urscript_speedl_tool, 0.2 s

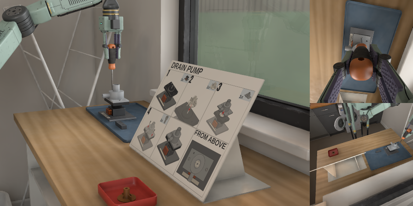R -172 153 1567, 0 100 0, 83 0 55, 31. Base. Camera 403, 0 22 98, 100 0 0

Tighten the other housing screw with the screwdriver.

speedl(in_tool([-0.002, 0.000, 0.023, 0.00, 0.01, 0.26]), a=5)
rq_move(255)
set_base([0.000, 0.000, 0.00])
